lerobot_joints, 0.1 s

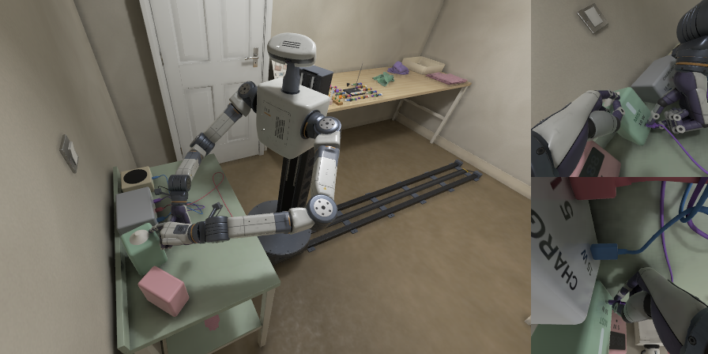R joints 47 15 -52 76 -132 51 15, 699 28 798, 81 58 -12, -25 14 -96, 0, tips 14 39 124, 16 55 125, 7 45 63, -10 42 56, -22 42 51. L joints 67 35 -70 73 100 -30 -33, 714 88 875, 29 -36 -89, -57 68 -46, 0, tips 33 -78 95, 29 -112 120, 5 -40 63, -10 -37 59, -22 -37 54. Torso joints 611. Base. Camera 836 627 1598, -55 -51 -66, -71 70 5
{"right_j1.pos": 47.1, "right_j2.pos": 14.9, "right_j3.pos": -52.5, "right_j4.pos": 76.2, "right_j5.pos": -131.9, "right_j6.pos": 50.8, "right_j7.pos": 14.9, "right_grip.pos": 0, "right_thumb_x.pos": 13.7, "right_thumb_y.pos": 39.0, "right_thumb_z.pos": 123.8, "right_index_x.pos": 16.2, "right_index_y.pos": 54.5, "right_index_z.pos": 125.4, "right_middle_x.pos": 6.8, "right_middle_y.pos": 44.9, "right_middle_z.pos": 63.2, "right_ring_x.pos": -9.8, "right_ring_y.pos": 42.5, "right_ring_z.pos": 56.2, "right_little_x.pos": -21.9, "right_little_y.pos": 41.6, "right_little_z.pos": 51.0, "left_j1.pos": 66.8, "left_j2.pos": 35.2, "left_j3.pos": -70.0, "left_j4.pos": 73.2, "left_j5.pos": 100.1, "left_j6.pos": -30.0, "left_j7.pos": -32.9, "left_grip.pos": 0, "left_thumb_x.pos": 32.8, "left_thumb_y.pos": -77.8, "left_thumb_z.pos": 94.6, "left_index_x.pos": 29.2, "left_index_y.pos": -112.3, "left_index_z.pos": 120.3, "left_middle_x.pos": 4.9, "left_middle_y.pos": -40.1, "left_middle_z.pos": 63.5, "left_ring_x.pos": -10.1, "left_ring_y.pos": -37.4, "left_ring_z.pos": 59.0, "left_little_x.pos": -22.0, "left_little_y.pos": -37.3, "left_little_z.pos": 54.2, "t1.pos": 610.7, "forward.pos": 0.0, "left.pos": 0.0, "turn_left.pos": 0.0}

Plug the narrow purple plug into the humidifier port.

{"right_j1.pos": 46.7, "right_j2.pos": 14.5, "right_j3.pos": -51.6, "right_j4.pos": 74.0, "right_j5.pos": -129.1, "right_j6.pos": 48.1, "right_j7.pos": 12.3, "right_grip.pos": 0, "right_thumb_x.pos": 18.8, "right_thumb_y.pos": 66.5, "right_thumb_z.pos": 111.0, "right_index_x.pos": 22.2, "right_index_y.pos": 25.7, "right_index_z.pos": 110.6, "right_middle_x.pos": 6.8, "right_middle_y.pos": 44.6, "right_middle_z.pos": 63.8, "right_ring_x.pos": -9.9, "right_ring_y.pos": 42.7, "right_ring_z.pos": 56.1, "right_little_x.pos": -21.6, "right_little_y.pos": 41.6, "right_little_z.pos": 50.9, "left_j1.pos": 67.1, "left_j2.pos": 34.3, "left_j3.pos": -71.6, "left_j4.pos": 71.2, "left_j5.pos": 99.2, "left_j6.pos": -31.9, "left_j7.pos": -32.7, "left_grip.pos": 0, "left_thumb_x.pos": 32.8, "left_thumb_y.pos": -77.7, "left_thumb_z.pos": 94.9, "left_index_x.pos": 26.1, "left_index_y.pos": -79.4, "left_index_z.pos": 126.8, "left_middle_x.pos": 4.9, "left_middle_y.pos": -40.1, "left_middle_z.pos": 63.4, "left_ring_x.pos": -10.2, "left_ring_y.pos": -37.7, "left_ring_z.pos": 59.3, "left_little_x.pos": -21.8, "left_little_y.pos": -37.3, "left_little_z.pos": 54.0, "t1.pos": 610.0, "forward.pos": 0.0, "left.pos": 0.0, "turn_left.pos": 0.0}
